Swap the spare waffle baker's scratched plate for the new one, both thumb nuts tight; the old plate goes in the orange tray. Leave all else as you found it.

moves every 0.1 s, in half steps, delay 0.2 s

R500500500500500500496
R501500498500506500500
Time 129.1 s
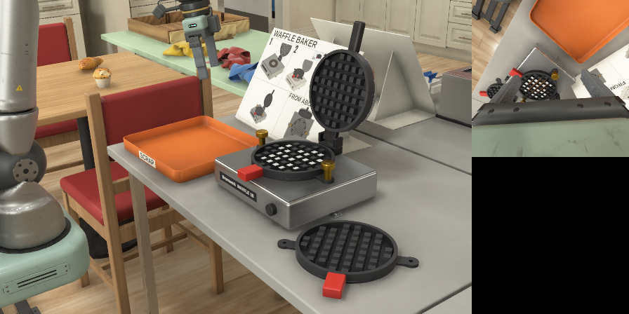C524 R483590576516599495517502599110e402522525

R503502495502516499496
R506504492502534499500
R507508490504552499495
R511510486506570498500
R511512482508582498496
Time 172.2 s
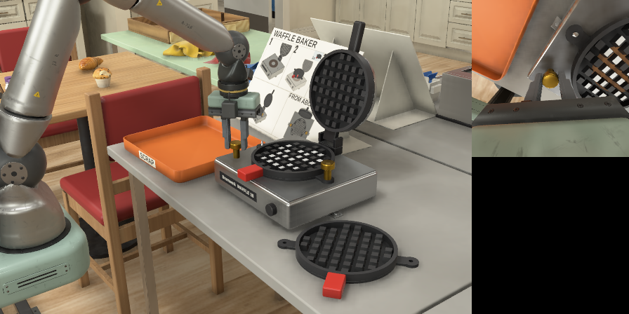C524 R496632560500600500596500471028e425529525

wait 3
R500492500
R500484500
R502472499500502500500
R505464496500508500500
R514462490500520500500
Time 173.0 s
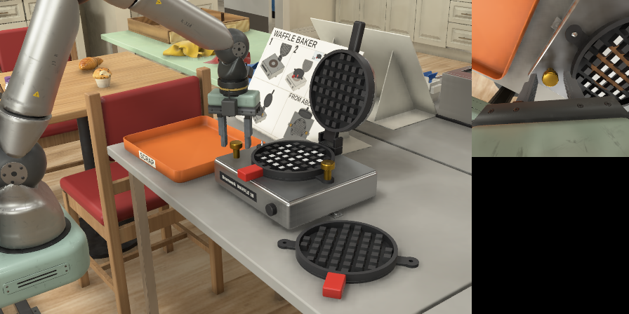C524 R496630560500600500596500471046e424529525

R522468483500534500500
R534480474500552500500
R544490466500566500500
R550496463500574500500
R549498461500576500500
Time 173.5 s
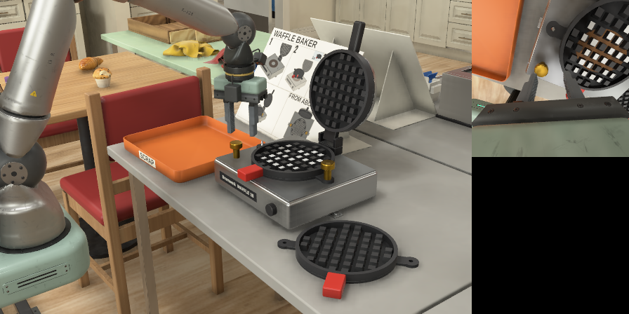C524 R504621554500600500577500436046e425529525

R551498460500576500500
R551498460500578500500
R551498460500578500500
R551498460500578500500
R551500460500578500500
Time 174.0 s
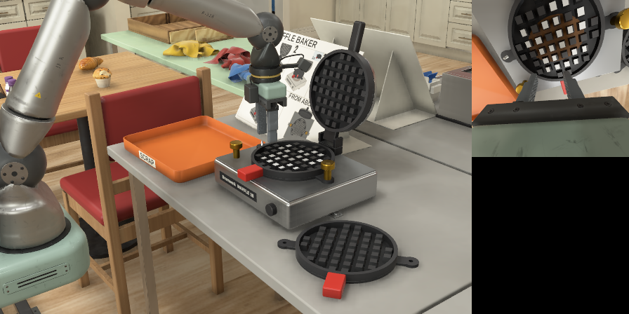C524 R516621545500600500520500402046e434534526

R551500460499576498500
R551498460499576498500
R549498461500576500500
R549498461500578500500
R552500462500578500497
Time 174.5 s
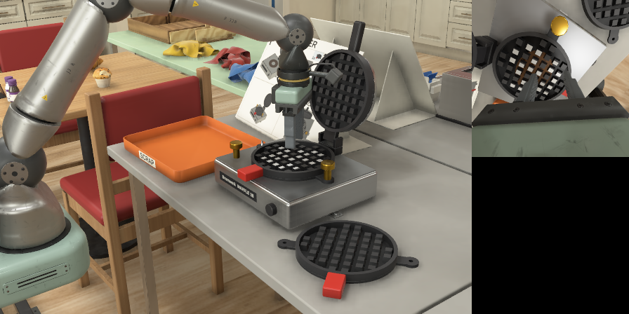C524 R531620534500600500449500414046e444541527

R546504466500574500500
R539512470500568500500
R527522478499562498500
R517532487499556498500
R507536494500546500500
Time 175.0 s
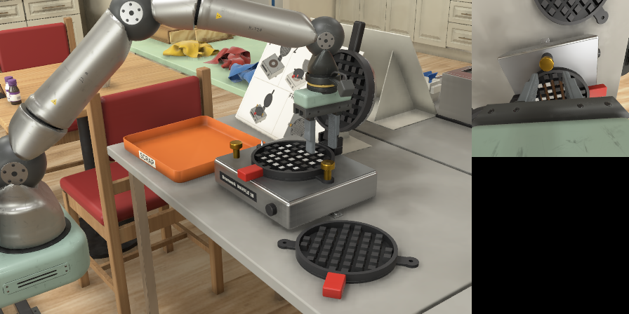C524 R543623524500600500404500473043e454550528

R501534498500534500500
R500528500500524500500
R500516500500514500500
R500508500500506500500
hold
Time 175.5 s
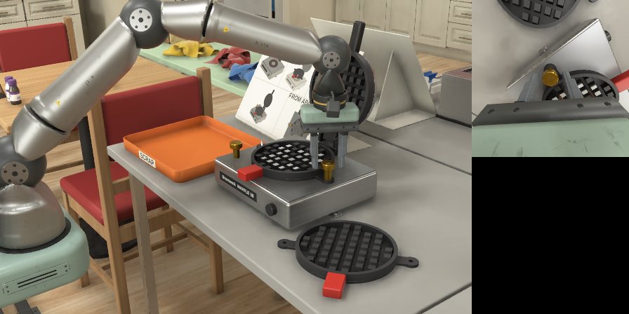C524 R544630523500600500400500502043e456553530

hold
hold
R500498500500500500460
R500500500500500500460
R500500500499500498462
hold
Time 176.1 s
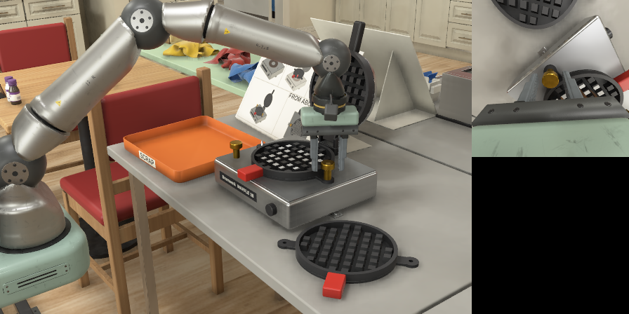C524 R544631523500600500400500503029e456553530

R500500500500476500500
R500500500500434500500
R500500500500406500500
R500500500500398500500
R500500500500396500500
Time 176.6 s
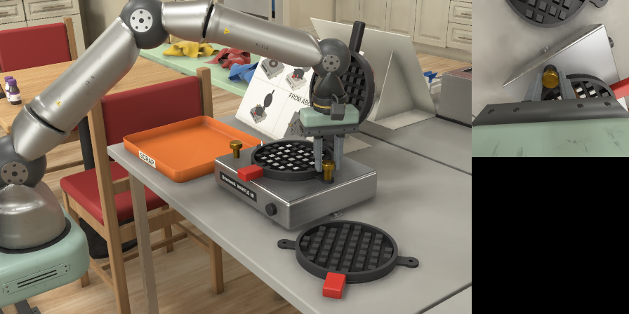C524 R544631523500600500408500462028e456552528

R500498500500396500500
R500498500500396500500
R500498500500396500500
R500498500500396500500
R500498500500396500500
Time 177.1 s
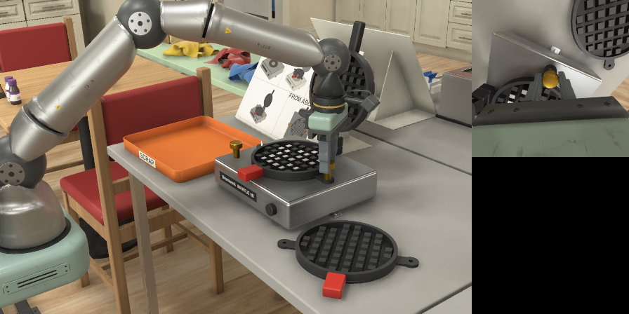C524 R544631523500600500472500404028e456551522

R500498500500396500500
R500498500500396500500
R500498500500396500500
R500498500500398500500
R500496500500398500500
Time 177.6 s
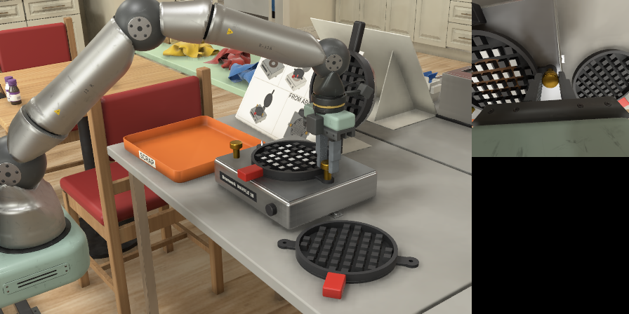C524 R544631523500600500572500431028e456550515

R500496500500396500500
R500496500500396500500
R500496500500396500500
R500496500500396500500
R500496500500396500500
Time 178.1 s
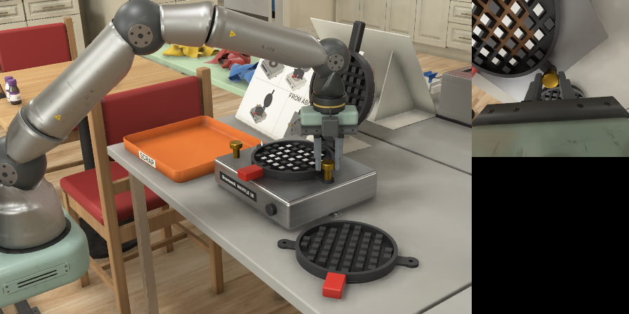C524 R544630523500600500598500522028e457551509

R500496500500396500500
R500496500500396500500
R500494500500420500500
R500494500500462500500
hold
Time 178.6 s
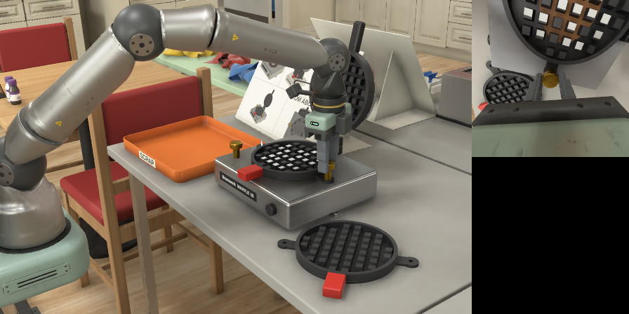C524 R544630523500600500541500591028e457553503

hold
R500500500500500500500
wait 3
R500500500500500500511
hold
hold
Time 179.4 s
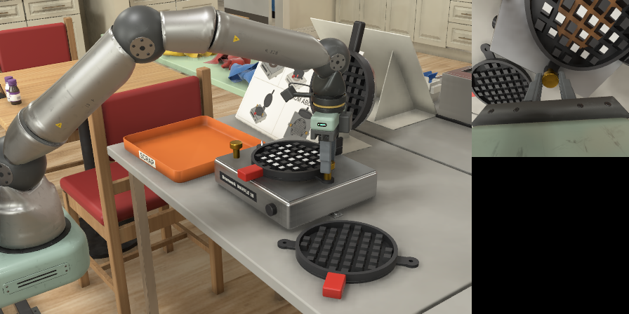C524 R544630523500600500537500593034e458553503

hold
R500500500500504500500
R500498500500536500500
R500496500500576500500
R500498500500598500500
R500500500500604500500
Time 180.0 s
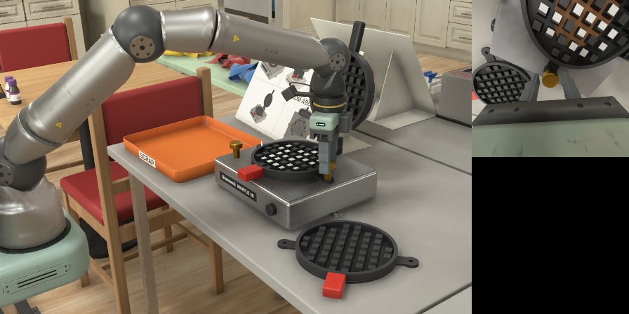C524 R544630523500600500555500584039e457552505

R500500500501604502500
R500500500500604500500
R500500500500604500500
R500500500500604500500
R502500499500604500500
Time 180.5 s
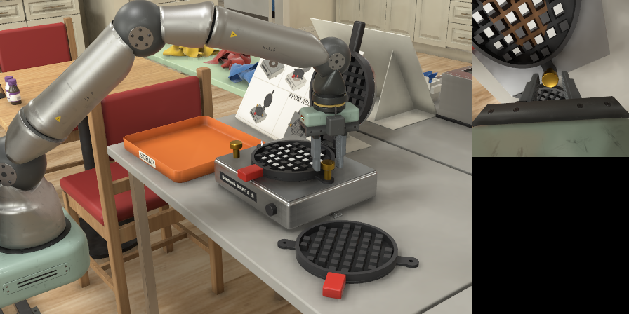C524 R544630523500600500600500501039e457551511

R500500500500604500500
R500500500500604500500
R500502500500602500500
R500500500500602500500
R500500500501604502500
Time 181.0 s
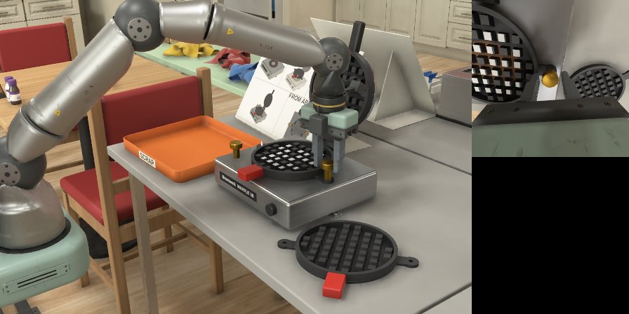C524 R544630523500600500555500417039e456550518

R500500500501604502500
R500502500500604500500
R500500500500604500500
R500500500500604500500
R500500500500602500500
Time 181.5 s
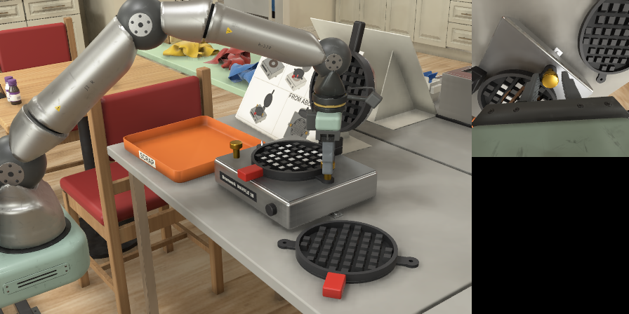C524 R544630523500600500460500408039e456551524

R498502501500604500500
R500502500500604500500
R500500500498600501500
R500500500500568500500
R501500502500526500500
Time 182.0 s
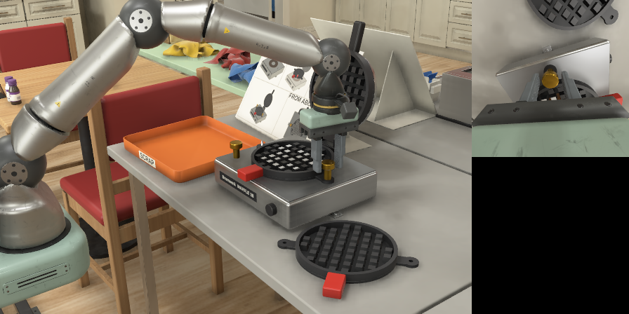C524 R544630523500600500402500483039e456553530

hold
R500500500500500500461
hold
hold
hold
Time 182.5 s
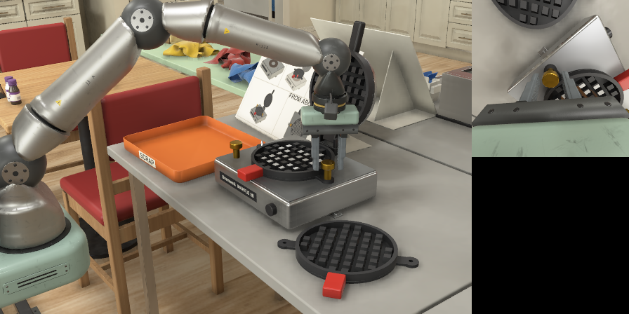C524 R544630523500600500400500504028e456553531

R500500500500496500500
R500500500500464500500
R500500500500422500500
R500500500500400500500
R502500499500398500500
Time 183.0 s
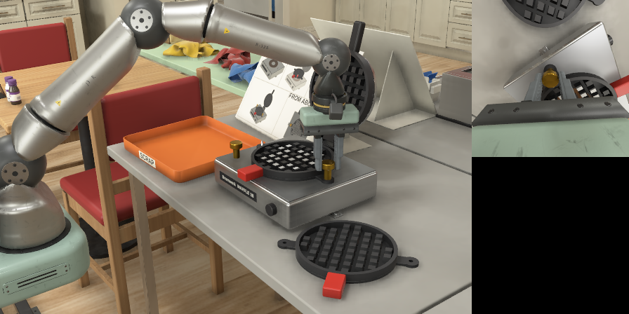C524 R544630523500600500406500465028e456552529

R502500499500396500500
R502500499500396500500
R502498499500396500500
R502498499500396500500
R502498499500396500500
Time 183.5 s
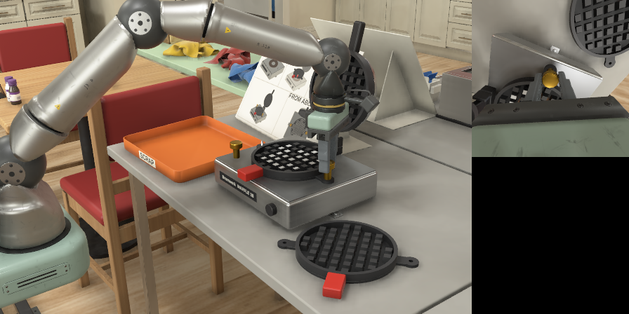C524 R544630523500600500478500402028e456551523

R502498499500398500500
R502498499500398500500
R502498499500396500500
R502498499500394500500
R502498499502396499500
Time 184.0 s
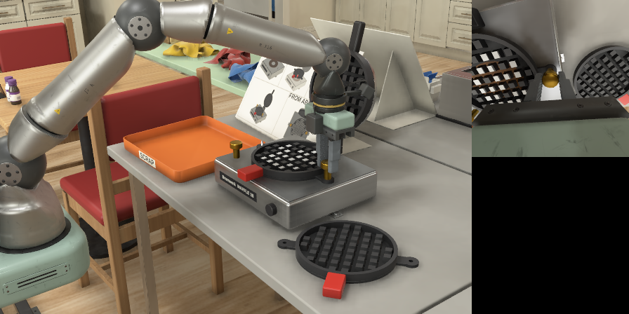C524 R544630523500600499562500421028e456551517

R500496500502396499500
R500496500500396500500
R500496500500396500500
R500496500501396502500
R500496500501396502500
